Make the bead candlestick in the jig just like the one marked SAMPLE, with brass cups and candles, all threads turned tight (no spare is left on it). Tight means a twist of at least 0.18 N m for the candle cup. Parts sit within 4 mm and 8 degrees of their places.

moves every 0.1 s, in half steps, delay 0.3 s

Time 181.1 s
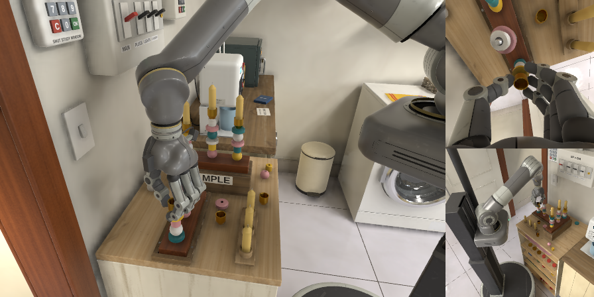C529 R473607381500600500574499432024t500478675i530517676m500525678r470518676e540477421

R503498501500602500500m500492498
R502498499500604500500
R502498499500604500500
R504498498500606500500
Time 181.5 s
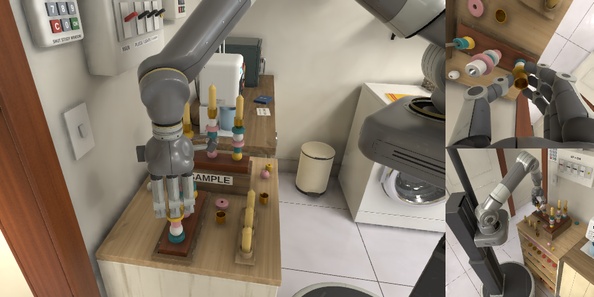C529 R474607381500600500503500400024t500478675i530516676m500525678r470517676e541473414

R504498498500606500500
R502500499500606500500
R501498497500606500500
R501498497500606500500
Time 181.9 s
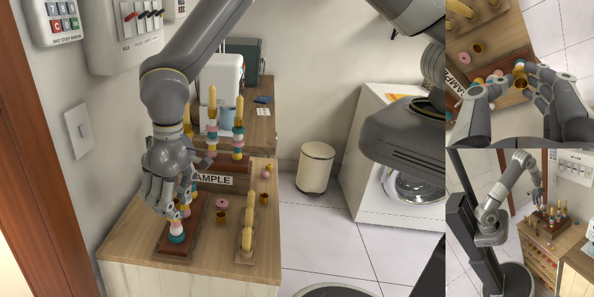C529 R474607381500600500429500430024t500478675i530516676m500525678r470517676e542471406

R501500497503608501500
R500498500503602501500
R499498498500586500500
R500500500500562500500
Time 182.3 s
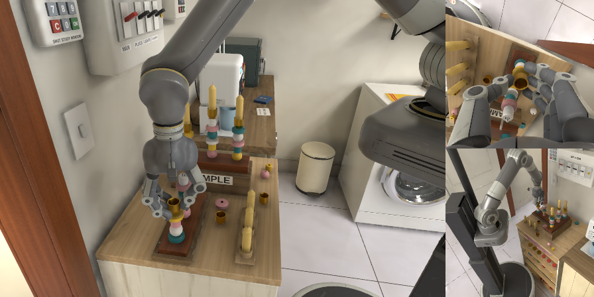C529 R474607380500600500401500515024t500478675i530516676m500525678r470517676e543469398

R500498500500530500500
hold
hold
hold
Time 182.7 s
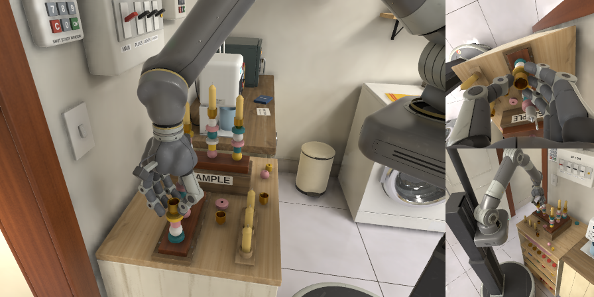C529 R474607380500600500414500551024t500478675i530516676m500525678r470517676e543468392

hold
hold
R501498502
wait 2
Rt500504499m500495499
Rt500501500m500499500
Rt500499500i500501500m500501500r500501500
Rt500497500i500503500m500503500r500503500
Rt500496499i500505500m500504499r500505500
Rt500495500i500508501m500504500r500507501
Rt500495500i500508501m500502499r500507501
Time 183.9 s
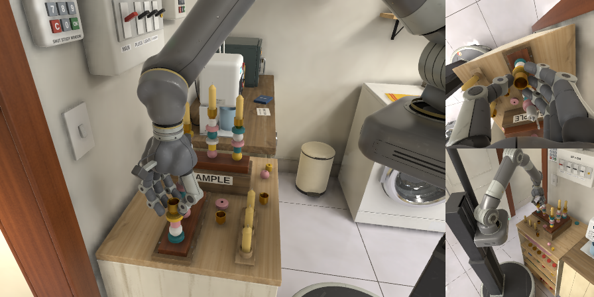C529 R474607380500600500414500551026t500476675i530517676m500526679r470518676e543468393

Rt500496501i500507501r500506501
R502500499500490500500m500499500r500504501
R500498500500462500500i500503501r500503501
R501498502500432500500
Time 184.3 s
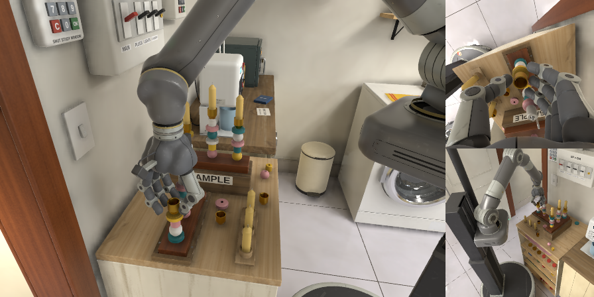C529 R474607380500600500414500551034t500472675i530524677m500529678r470525677e543468393

R502500504500410500500
R501500502500398500500t500499500
R501498502500394500500
R499498503499394498500
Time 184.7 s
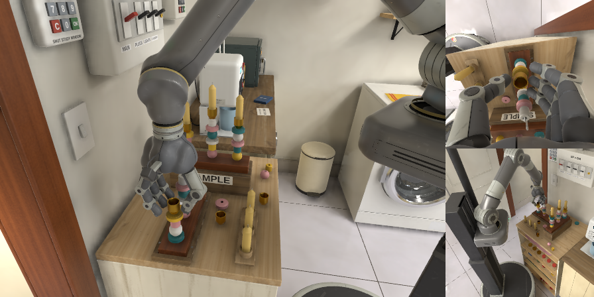C529 R474607380500600500401500515035t500470676i530528678m500529678r470528678e543468398

R499500503499394498500
R498500501500394500500
R498500501500392500500
R498498501500394500500
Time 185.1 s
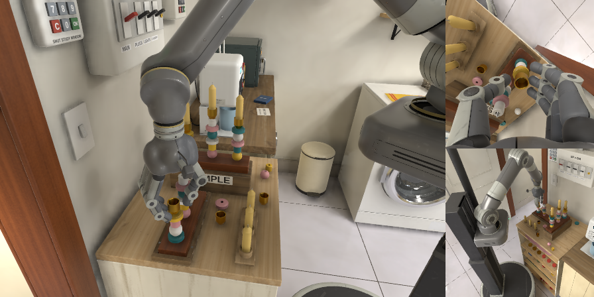C529 R474607381500600500422500438036t500469676i530528678m500529678r470528678e542470406

R498500501500396500500
R500500500500398500500
R499500498500400500500
R497500499500400500500
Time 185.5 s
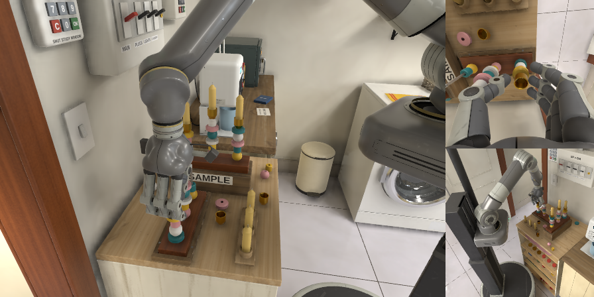C529 R474606381500600500494500400036t500469676i530528678m500529678r470528678e541473414

R498500501499400498500
R500500500500400500500
R500500500500412500500
R501500497500430500500
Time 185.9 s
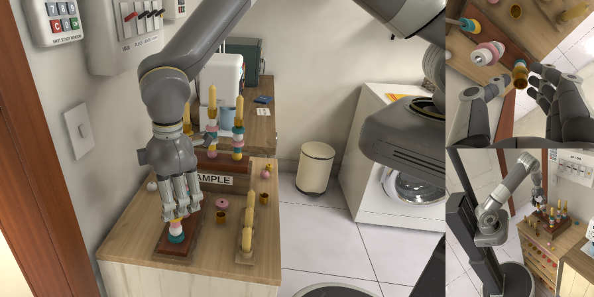C529 R474607381500600500566500425036t500469676i530528678m500529678r470528678e541476420

R499500498500460500500
hold
hold
hold
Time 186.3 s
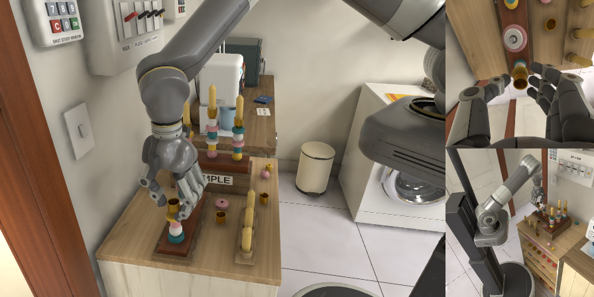C529 R473607381500600500597500477036t500469676i530528678m500529678r470528678e540478423

hold
Rt500504500i500495500m500495500r500495500
hold
Rt500504500i500495500m500495500r500495500
Rt500504500i500495500m500495500r500495500
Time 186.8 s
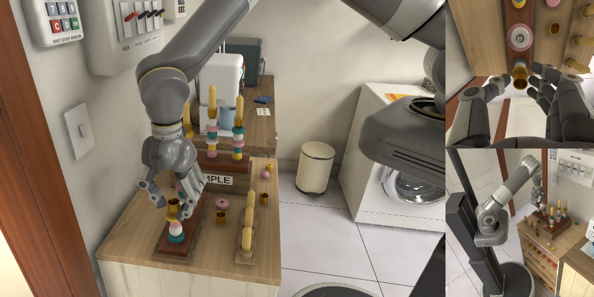C529 R473607381500600500598500478035t500470676i530528678m500528678r470528678e540478423

Rt500504500m500499500
Rt500501500i500500499m500498499r500499500
Rt500502499i500500499m500497498r500500499
Rt500505498i500499499m500495498r500498499
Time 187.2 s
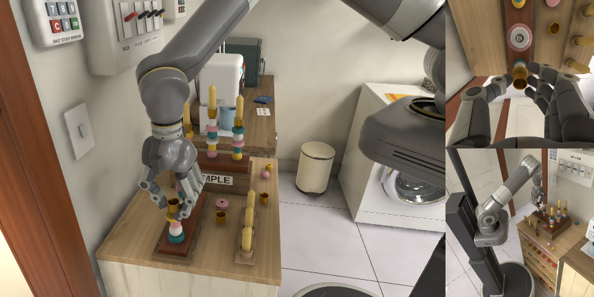C529 R474607381500600500598500478027t500474676i530521678m500524679r470521678e540478423

Rt500506498i500497500m500494499
Rt500507498m500494499r500497499
R500498500500516500500i500497499m500493498
R500498500500544500500t500507498m500492498r500497499
R503500501500570500500i500498499r500498500e502484474
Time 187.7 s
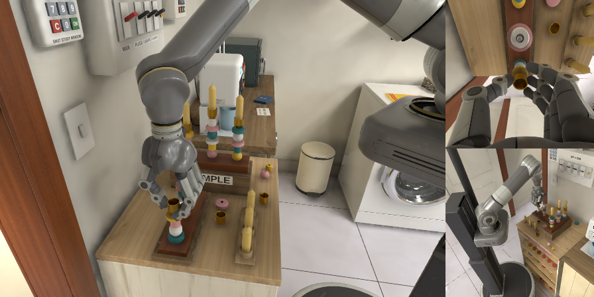C529 R473607381500600500598500478025t500476675i530519677m500524678r470519677e540478423

R503498501500590500500
R501498502500600500500m500491498r500499500e503480464
R501500502501602502500t500507498i500499500
R503498501501602502500r500499500
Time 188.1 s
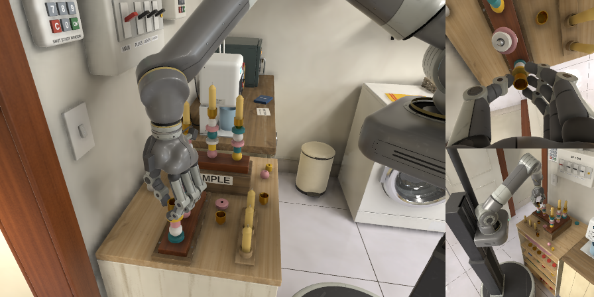C529 R474607381500600500575500434025t500477675i530517676m500524678r470517677e541476418

R503498501500604500500
R501500502500606500500t500507498i500499500m500490497
R503500501500606500500r500499500
R503500501500608500500
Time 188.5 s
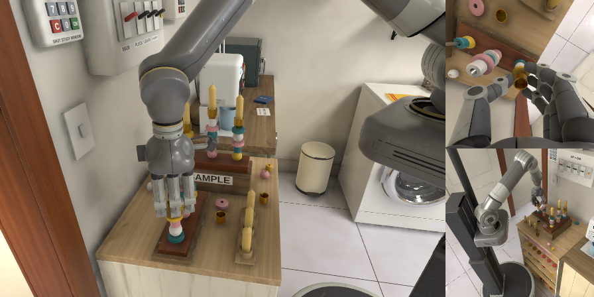C529 R474607381500600500504500400024t500477675i530517676m500525679r470516677e542472411

R501500502500608500500
R503500501502606499500
R502500499502606499500t500505499m500491498
R502500499500606500500r500501500
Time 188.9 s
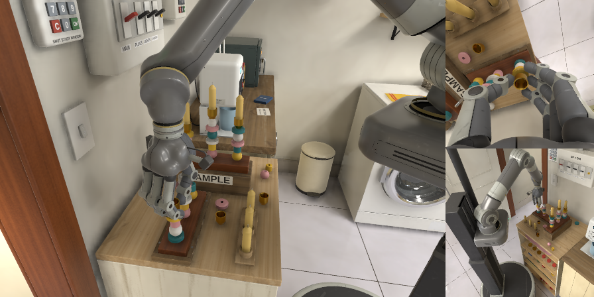C529 R474607381500600500422500438024t500478675i530516676m500525679r470515677e542469403

R502500499500608500500t500504499i500501501
R502500499500602500500m500492498
R500500500500586500500t500503499i500501501r500501501
R501500502500562500500t500502499i500501500
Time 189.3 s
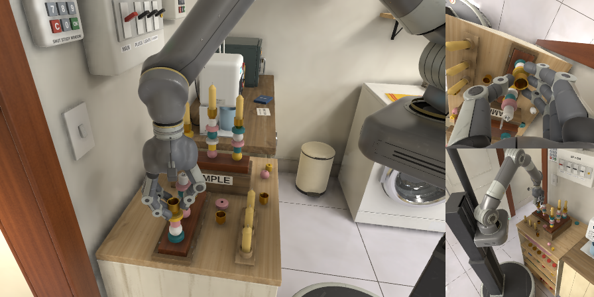C529 R474607380500600500400500506025t500478675i530516676m500525679r470516677e543468394

R501500502500530500500t500501499i500501500m500493498r500502500
Rr500501500
R503500501m500492498
Rt500505499m500492498r500499500
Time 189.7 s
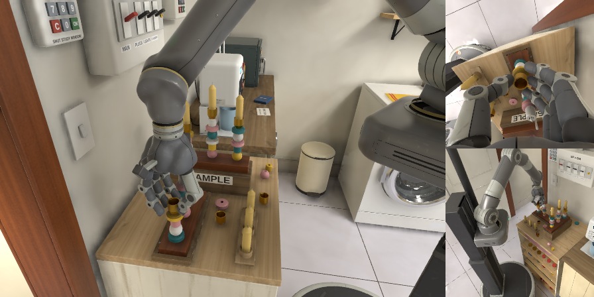C529 R474607380500600500414500551025t500476676i530517677m500525679r470517677e544468389

Rt500503499i500499500m500495499r500499500
Rt500501500i500499500m500499500r500499500
Rt500498500i500501500m500501500r500502500
Rt500497500i500503500m500503500r500504500
Rt500496500i500505500m500504500r500505500
Rt500494500i500508500m500505499r500508500
Rt500496500i500508500m500502499r500508500
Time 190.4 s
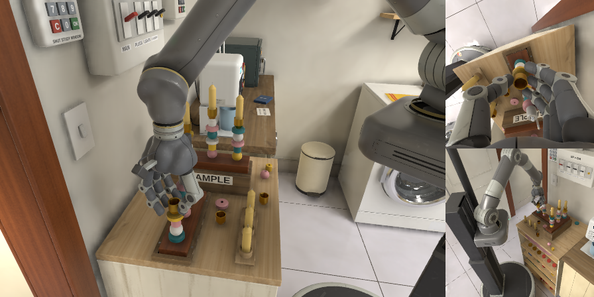C529 R474607380500600500414500551027t500475676i530518677m500526679r470517677e544467389

Rt500497500i500506501r500506501
Ri500504501r500504501
Rm500499500
R500500500500490500500
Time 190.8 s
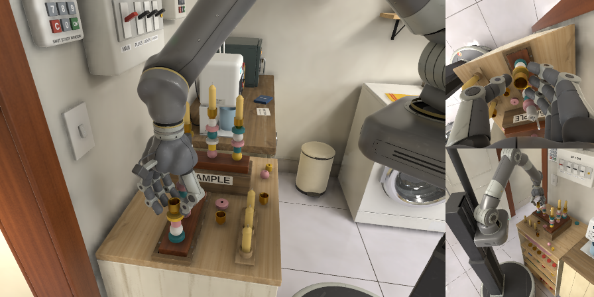C529 R474607380500600500414500551036t500470676i530525677m500530678r470526677e544468389

R500500500500462500500
R501498502500432500500
R501498502500410500500
R501500502500398500500
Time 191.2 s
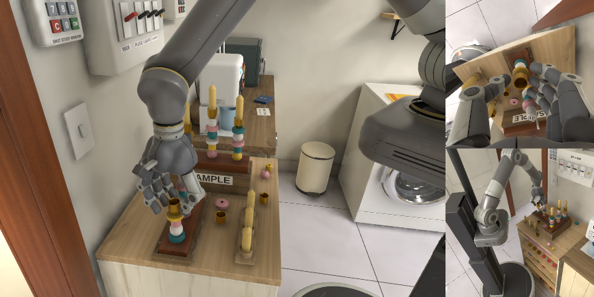C529 R474607380500600500410500544036t500470676i530528678m500529678r470528678e544468391

R499500503500394500500
R499500503500394500500
R499498503500394500500
R499498503500394500500
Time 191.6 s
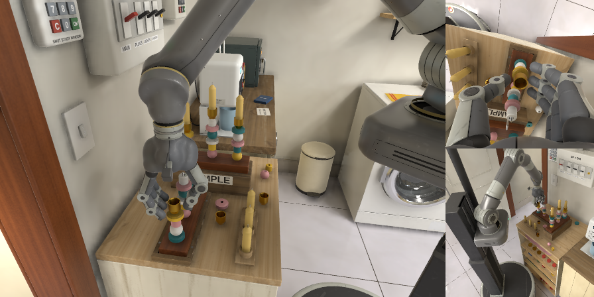C529 R474607381500600500407500465036t500470676i530528678m500529678r470528678e543468399

R498500501500394500500
R500500500500394500500
R498500501500394500500
R497500499500394500500
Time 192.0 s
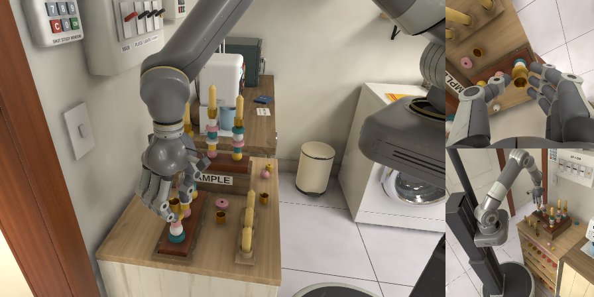C529 R474606381500600500454500411036t500470676i530528678m500529678r470528678e542470407

R499500498500396500500
R499500498500398500500
R500500500500398500500
R499500498500402500500
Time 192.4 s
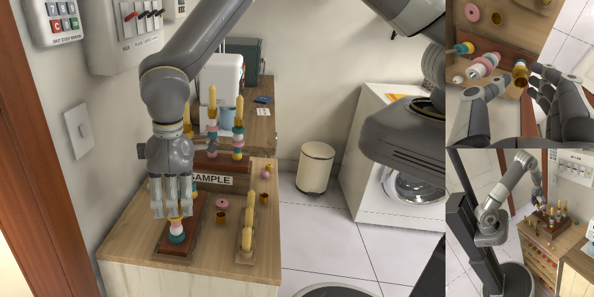C529 R474607381500600500534500406036t500470676i530528678m500529678r470528678e541474415

R497500499500414500500
R499500498500432500500
R502500499500464500500
R501500502500490500500
